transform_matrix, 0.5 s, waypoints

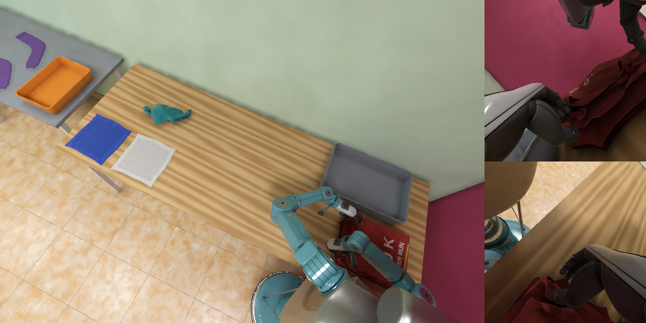R 294 147 67, 18 -50 -84, -28 79 -54, 32, tips 15 23 124, 21 70 125, 4 71 126. L 478 204 67, 21 -53 -82, -31 76 -57, 32, tips 15 -23 124, 21 -70 125, 4 -70 125. Base. Camera -213 437 1296, 35 28 -90, 74 -66 8
right matrix: -0.941 -0.284 0.184 0.294 -0.338 0.795 -0.504 0.147 -0.003 -0.536 -0.844 0.067; gripper: 0.032; thumb: 0.015 0.023 0.124; index: 0.021 0.070 0.125; middle: 0.004 0.071 0.126
left matrix: -0.927 -0.309 0.213 0.478 -0.375 0.761 -0.530 0.204 0.002 -0.571 -0.821 0.067; gripper: 0.032; thumb: 0.015 -0.023 0.124; index: 0.021 -0.070 0.125; middle: 0.004 -0.070 0.125
base: 0.000 0.000 0.000

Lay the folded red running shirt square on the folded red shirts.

right matrix: -0.947 -0.310 0.088 0.281 -0.322 0.912 -0.252 0.178 -0.002 -0.267 -0.964 0.072; thumb: 0.015 0.023 0.125; index: 0.021 0.070 0.126; middle: 0.004 0.071 0.125
left matrix: -0.929 -0.347 0.126 0.462 -0.369 0.873 -0.319 0.246 0.001 -0.343 -0.939 0.072
